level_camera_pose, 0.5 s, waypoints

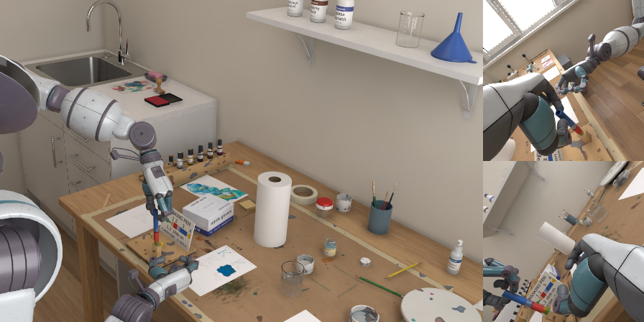R -156 998 1357, -17 4 98, 98 6 17, 21, tips 24 29 133, 25 87 135, 8 55 93. L -210 929 1464, 1 100 -6, -62 5 79, 6, tips 24 -39 133, 26 -77 135, 8 -54 92. Base. Camera 1854, 2 44 90, 100 -5 0
R461749589483504598598506517021t500500500i500500500m500500500 L448732616501600494438505579006t500500500i500500500m500500500 B500500500

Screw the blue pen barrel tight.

R461749589483504598598505517021 L448731616506600496407507535006m501500501
